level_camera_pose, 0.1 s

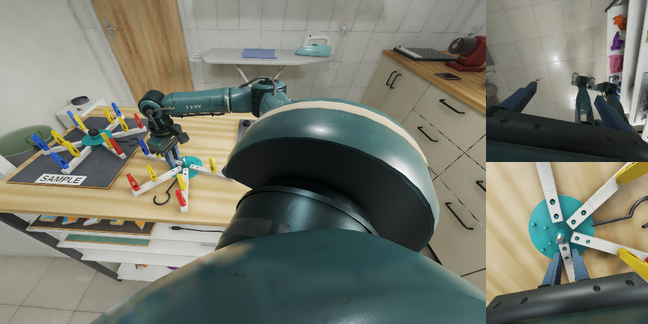R -237 442 451, -1 100 0, -32 0 -95, 20. L -374 294 -257, 0 100 0, 43 0 90, 110. Base. Head -65 45. Camera 459, 0 70 71, 100 0 0
R441610363499600500468500405020 L406574186500600500543500590110 B500500500 E500500

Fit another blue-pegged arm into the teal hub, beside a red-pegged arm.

R441611363499600500468500405028
